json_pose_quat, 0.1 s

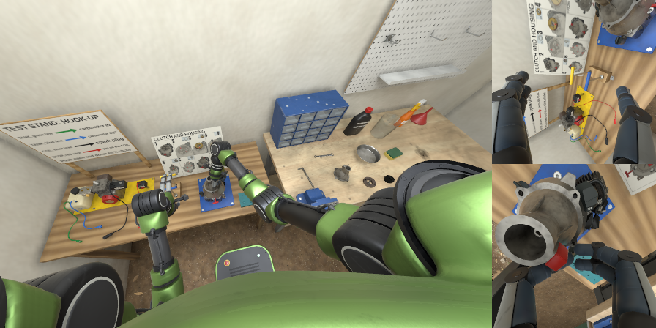R 526 43 997, 3 -3 -100, 79 -62 4, 0, tips 0 -9 129, 12 9 131, -12 7 130. L 448 249 1146, 76 5 -64, -64 -5 -76, 126, tips 0 75 145, 12 -74 147, -12 -74 147. Base. Head -12 58. Camera 102 -12 1833, 52 -11 -85, -21 -98 0
{"right": {"position": [0.526, 0.043, 0.997], "rotation": [0.020, 0.899, 0.437, 0.005], "gripper": 0.000, "thumb": [0.000, -0.009, 0.129], "index": [0.012, 0.009, 0.131], "middle": [-0.012, 0.007, 0.130]}, "left": {"position": [0.448, 0.249, 1.146], "rotation": [0.308, -0.663, 0.619, -0.288], "gripper": 0.126, "thumb": [0.000, 0.075, 0.145], "index": [0.012, -0.074, 0.147], "middle": [-0.012, -0.074, 0.147]}, "base": [0.000, 0.000, 0.000], "head": [-0.208, 1.014]}

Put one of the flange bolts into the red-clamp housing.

{"right": {"position": [0.526, 0.045, 0.994], "rotation": [0.017, 0.899, 0.437, 0.008], "thumb": [0.000, -0.007, 0.128], "index": [0.012, 0.006, 0.130], "middle": [-0.012, 0.007, 0.129]}, "left": {"position": [0.447, 0.248, 1.147]}}
